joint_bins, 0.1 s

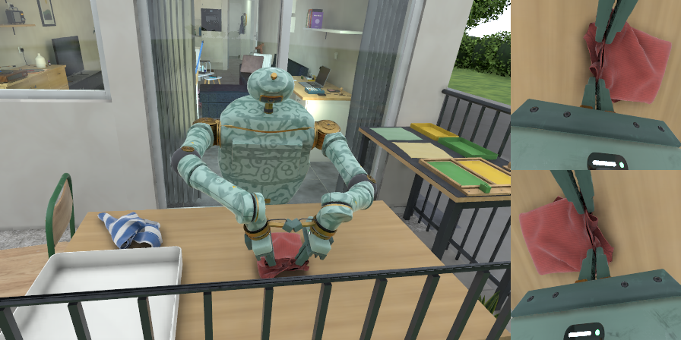R joints 109 11 -99 58 -90 91 -74, 626 -12 841, -14 33 -93, 99 3 -13, 4. L joints 89 16 -57 65 124 -122 -3, 623 71 842, -13 -34 -93, -99 1 14, 5. Torso joints 175. Base. Camera 1322 -114 1461, -90 6 -43, 4 100 4

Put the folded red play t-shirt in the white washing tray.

128 128 128 128 129 130 127 6 128 129 128 129 129 128 129 0 128 128 128 128
